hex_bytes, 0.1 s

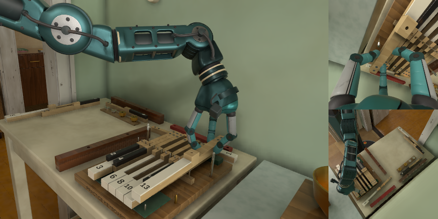R 127 270 535, 1 100 3, -74 -1 67, 37, tips 0 -18 154, 27 16 153, -27 16 153. Base. Camera 358, 2 33 94, 100 -6 0

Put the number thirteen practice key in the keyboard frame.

8007FE81C800800800DA6800800800800800800800800800800800800
